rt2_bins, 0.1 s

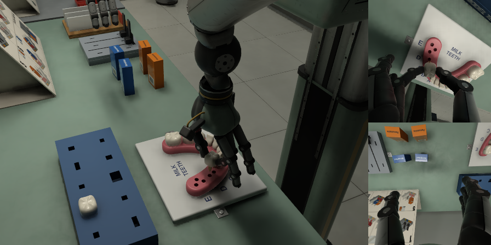R 443 -300 271, 0 0 -100, 0 100 0, 126, tips 0 -75 145, 23 74 147, 0 74 147, -23 74 147. L 340 111 88, -1 0 -100, 38 -93 0, 19, tips 0 20 144, 23 -78 145, 0 -17 146, -23 -79 145. Base. Camera 633 580 599, -35 -71 -61, -90 44 0

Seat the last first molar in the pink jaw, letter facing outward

0 128 128 128 128 128 128 0 128 128 128 128 128 128 128 128 128 128 128 128 128 128 128 128 128 128 246 128 128 128 128 128 128 128 128 128 128 128 128 128 128 128
